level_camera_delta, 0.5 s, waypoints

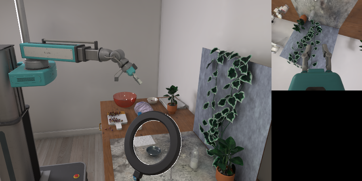R 25 354 1110, 65 74 -20, -14 38 92, 29. Camera 794, 0 34 94, 100 0 0

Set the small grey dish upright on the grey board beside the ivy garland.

R500627500499500498500
